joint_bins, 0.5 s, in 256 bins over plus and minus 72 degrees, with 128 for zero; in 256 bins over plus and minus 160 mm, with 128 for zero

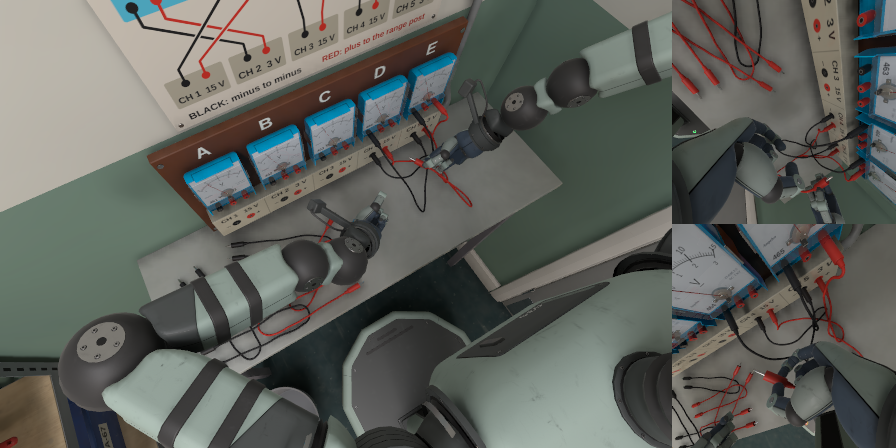R joints 133 41 16 124 3 -8 56, 431 -122 158, -1 94 -35, 35 -32 -88, 2, tips 14 28 90, 17 47 92, 5 38 52, -9 36 47. L joints 93 43 66 134 21 32 95, 410 -14 166, 48 -88 -6, -2 -8 100, 11, tips 14 -23 90, 15 -56 91, 5 -36 63, -9 -34 55. Torso joints 760. Base. Camera 195 201 762, 33 -18 -93, -49 -87 -1

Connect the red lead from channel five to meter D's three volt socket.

121 114 144 132 138 162 193 0 128 128 128 128 128 128 128 128 128 128 128 128 128 128 128 128 128 128 128 35 128 128 128 128 128 128 128 128 128 128 128 128 128 128 128 128
